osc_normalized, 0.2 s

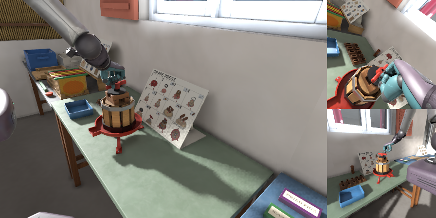R 502 -3 276, 14 10 -98, 80 58 17, 0, tips 22 44 81, 17 51 126, 6 43 75, -10 40 66, -22 39 59. Base. Camera 199 -724 569, 56 69 -46, 79 -61 5

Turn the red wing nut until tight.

[0.079, 0.192, -0.004, 0.000, 0.000, 0.000, 0.99, 0.000, 0.000, 0.000, 0.002, -0.006, 0.001, 0.000, 0.000, 0.000, 0.000, 0.000, 0.000, 0.000, 0.000, 0.000, 0.000, 0.000, 0.000]
